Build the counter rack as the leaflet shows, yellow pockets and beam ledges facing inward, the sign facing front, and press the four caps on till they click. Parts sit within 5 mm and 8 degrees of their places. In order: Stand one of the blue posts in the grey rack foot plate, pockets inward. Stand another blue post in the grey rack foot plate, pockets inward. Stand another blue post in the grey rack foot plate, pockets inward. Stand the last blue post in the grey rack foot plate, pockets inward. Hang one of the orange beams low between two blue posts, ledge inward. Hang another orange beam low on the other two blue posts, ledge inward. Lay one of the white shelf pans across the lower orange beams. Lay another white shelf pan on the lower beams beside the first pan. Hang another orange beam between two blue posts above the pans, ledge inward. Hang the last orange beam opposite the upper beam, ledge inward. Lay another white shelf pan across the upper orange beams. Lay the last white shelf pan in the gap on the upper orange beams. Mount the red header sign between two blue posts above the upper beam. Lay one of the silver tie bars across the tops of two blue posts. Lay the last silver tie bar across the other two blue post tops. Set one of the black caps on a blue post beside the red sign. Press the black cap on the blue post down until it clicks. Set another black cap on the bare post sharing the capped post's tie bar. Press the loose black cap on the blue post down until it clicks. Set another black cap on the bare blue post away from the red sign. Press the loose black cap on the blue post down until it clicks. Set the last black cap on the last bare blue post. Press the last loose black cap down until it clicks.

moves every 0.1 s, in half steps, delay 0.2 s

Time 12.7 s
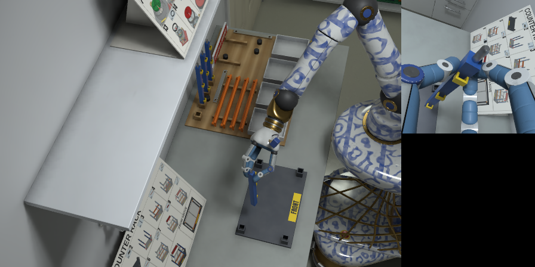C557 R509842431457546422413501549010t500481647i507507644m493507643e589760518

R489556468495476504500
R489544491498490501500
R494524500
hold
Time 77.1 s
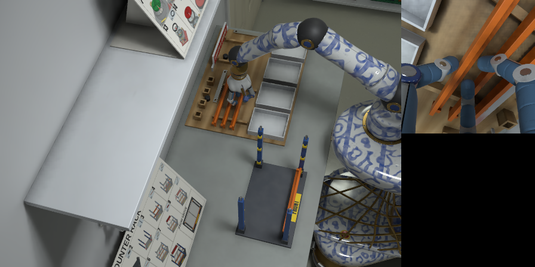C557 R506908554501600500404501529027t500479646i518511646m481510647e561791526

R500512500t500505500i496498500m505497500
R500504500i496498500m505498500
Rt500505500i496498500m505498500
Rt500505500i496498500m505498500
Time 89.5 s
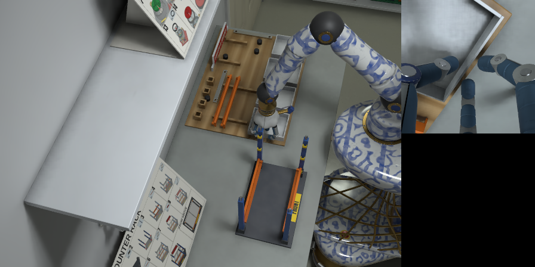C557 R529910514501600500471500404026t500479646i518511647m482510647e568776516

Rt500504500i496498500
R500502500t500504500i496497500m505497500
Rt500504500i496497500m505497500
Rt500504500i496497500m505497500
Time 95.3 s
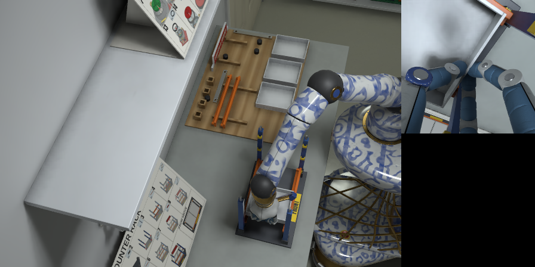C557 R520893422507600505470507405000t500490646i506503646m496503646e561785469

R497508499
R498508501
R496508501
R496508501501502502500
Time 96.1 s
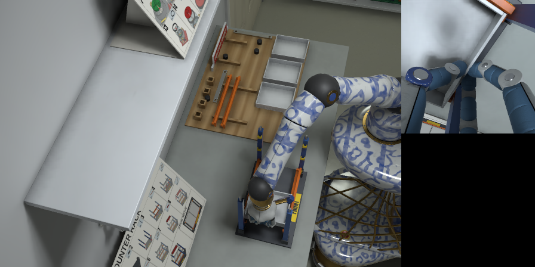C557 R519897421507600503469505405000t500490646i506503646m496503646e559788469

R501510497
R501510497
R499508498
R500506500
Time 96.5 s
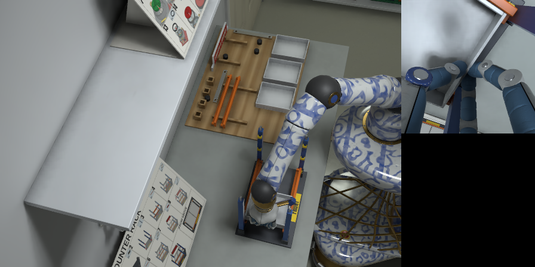C557 R519899421504600504469506405000t500490646i506503646m496503646e560788467

R500498500
hold
R500500500
hold
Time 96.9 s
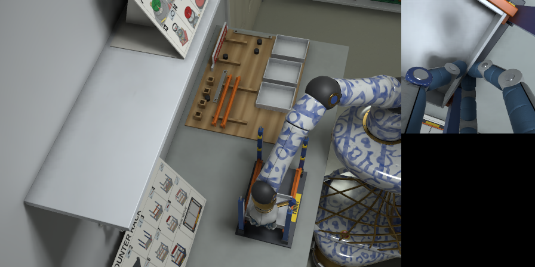C557 R519899421504600505469506405000t500490646i505503646m496503646e560788467

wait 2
Rt500511494i487492491m513492491
Rt500499500i499500500m501500500
Ri501500500m499500500
Rt500499500i501501500m499501500
Rt500499499i501501499m499501499
Rt500498499i502501499m498501499
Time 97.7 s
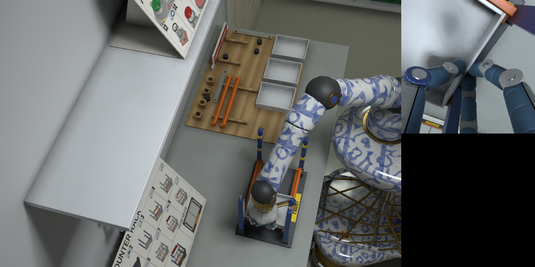C557 R519899421504600504469506405002t500488646i507504646m495504646e560788467

Rt500493500i507503500m492504500
Ri507503501
Rt500496501i505503501m493503501
Rt500500501i503502500
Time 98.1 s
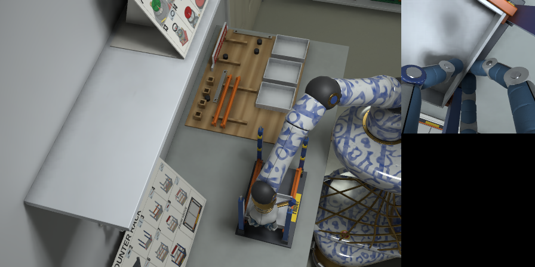C557 R519899421504600505469506405009t500485646i510506646m491506646e560788467

R501488502t500501500
R501468502
R505452515t500498500i503502500m497501500
R512446536t500497500
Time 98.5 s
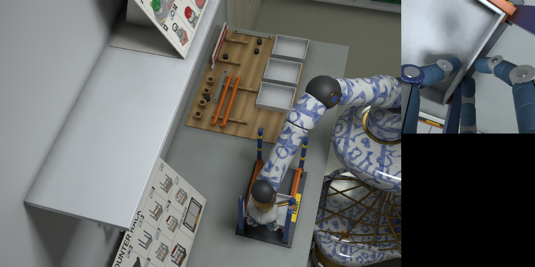C557 R519898421504600504469506405020t500482647i515509646m485509647e560787467

R520444563
R528444586500500500500m499501500
R532444599
R532442603500500500500
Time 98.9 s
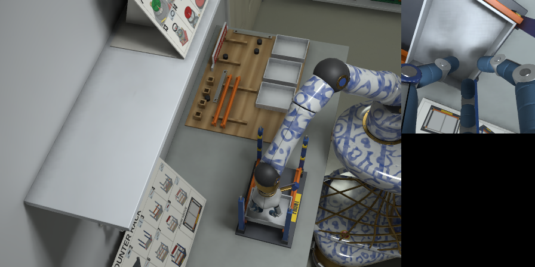C557 R522886431504600504469505405025t500479647i518510646m482510647e565778474

R531440601
R531438601
R531436601
R529436602
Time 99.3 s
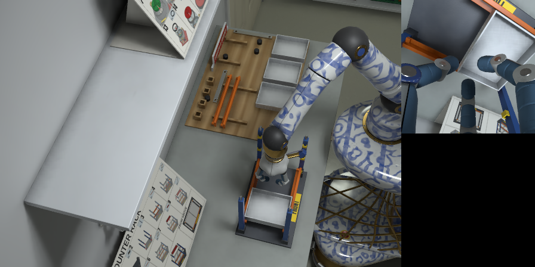C557 R529873452503600503469504405026t500479646i518511646m482511647e578763488

R532448605500500500500
R534466609
R531486614
R524510617499500498500
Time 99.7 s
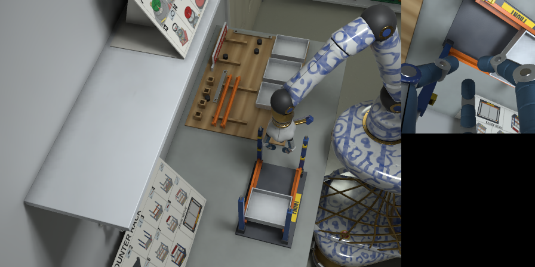C557 R536861475502600503469503405026t500479646i518511646m482511647e595753496

R517530617
R512540614500500500500
R507548612
R502552609
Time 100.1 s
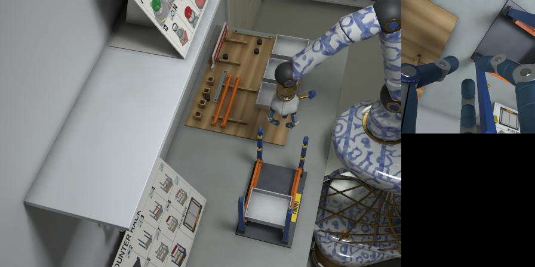C557 R541865499502600501469502405026t500479646i518511646m482511647e603751501

R501558608500500500500
R501562606
R499568602501500502500
R499576596
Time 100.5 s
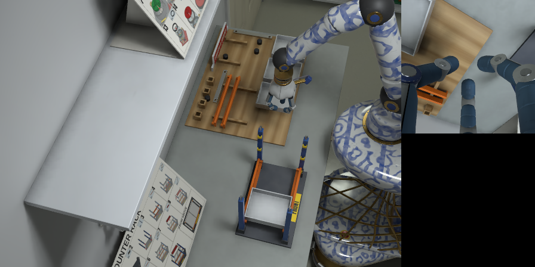C557 R542876523502600500469501405026t500479646i518511646m482511647e597754511

R502582580
R503584558501502502500
R501576534
R501562515
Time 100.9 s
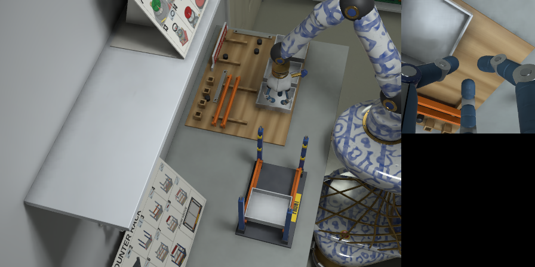C557 R542893542502600499469500405026t500479646i518511646m482511647e589764526

R499542504
hold
hold
hold
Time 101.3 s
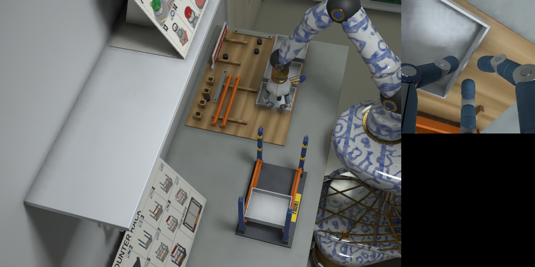C557 R542904545501600499468500405026t500479646i518511646m482511647e582772532

R499500498
R494506500500498500500
R484512503501496502500
R480520503501496502500
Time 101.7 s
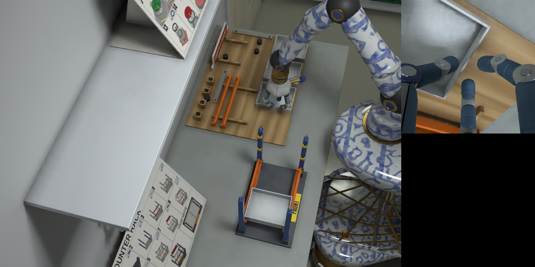C557 R542905545501600500468500405026t500479646i518511646m482511647e582772532

R482524502
R488526502500498500500
R496526501
R500520500t500505500i496498500m504497500
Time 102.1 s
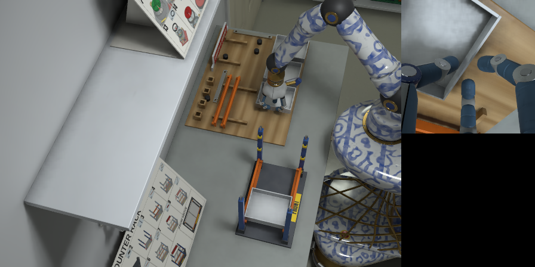C557 R538909545501600500470500405026t500479646i518511646m482511647e578776533

R500512500
Rt500505500i496498500m504497500
Rt500505500i496498500m505498500
Rt500505500i496498500m505498500
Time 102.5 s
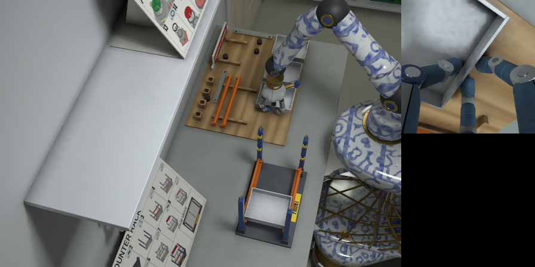C557 R538913545501600500471500404018t500483647i515509646m485508647e576779535

Rt500505500i496497500m505498500
Rt500505500i496497500m505497500
Rt500505500i496497500m505497500
Rt500499500i495497500m500499500
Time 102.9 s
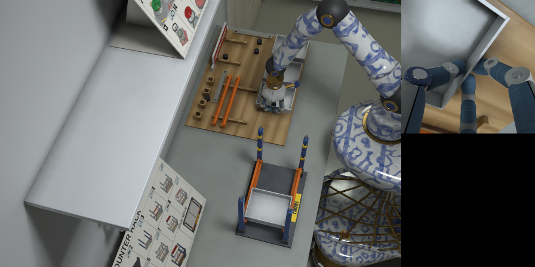C557 R538913545501600500471500404008t500489647i511507647m490506647e575779535

Rt500499499i495497499
Ri494496499
Rt500511495i490494493m512492493
Rt500519491i482489486m522487486
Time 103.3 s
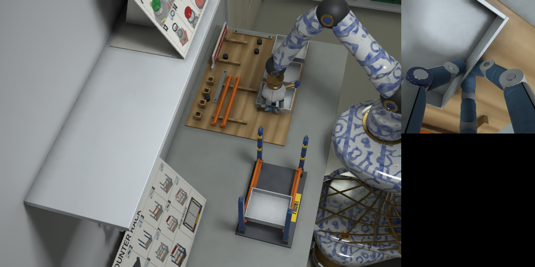C557 R538913545501600500471500404005t500488647i507505647m491506647e576779534

Rt500524487i476485479m527484479
hold
R500488500
R500470500
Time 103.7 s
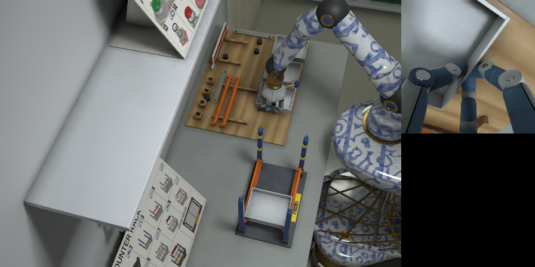C557 R538913545501600500471500404000t500491646i505504646m494504646e575779535

R499454498500504500500i477485480
R499444496500508500500t500521486
R495436491500524500500
R492426484498546501500
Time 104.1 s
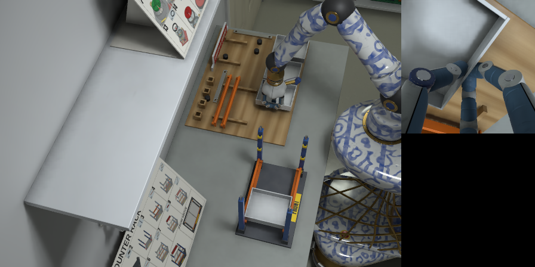C557 R538908545500600500470500405000t500491647i505505646m494505646e578775533

R489418474498562501500
R487412469498568501500t500521487
R484410465497570499500
R483408464497570499500
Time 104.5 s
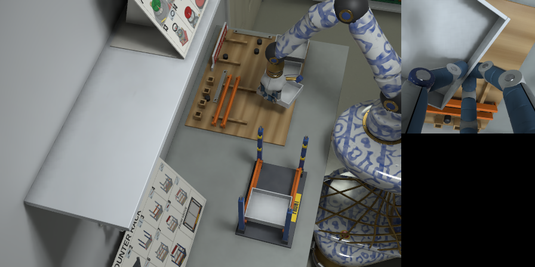C557 R536890541500600500437499422000t500492646i505505646m494505646e585766525

R481406458497570499500
R479404452497572499500
R477406447497572499500
R476408443497570499500
